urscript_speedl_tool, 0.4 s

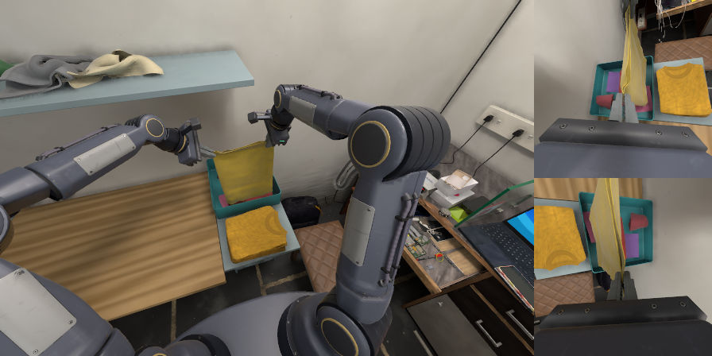R 5 434 576, -25 90 35, -27 -41 87, 3. L -191 433 514, 46 74 49, 26 41 -87, 2. Base. Camera 1570, 0 73 68, 100 0 0

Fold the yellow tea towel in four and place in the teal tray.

speedl(in_tool([0.000, 0.000, 0.000, 0.00, 0.00, 0.00]), a=5) # right
rq_move(241) # right
speedl(in_tool([0.000, 0.000, 0.000, 0.00, 0.00, 0.00]), a=5) # left
rq_move(250) # left
set_base([0.000, 0.000, 0.000])
